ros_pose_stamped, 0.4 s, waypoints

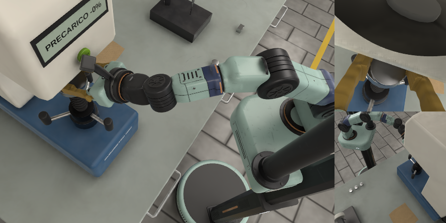R 201 551 1204, 55 71 -44, 79 -61 0, 48. Camera -152 468 1712, 42 -18 -89, -20 -97 10
pose: {position: {x: 0.2008, y: 0.5505, z: 1.2041}, orientation: {x: -0.760, y: -0.376, z: -0.475, w: 0.235}}
gripper: {position: 0.0477}

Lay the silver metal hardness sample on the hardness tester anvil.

pose: {position: {x: 0.2060, y: 0.5582, z: 1.2042}, orientation: {x: -0.728, y: -0.365, z: -0.520, w: 0.259}}
gripper: {position: 0.0401}
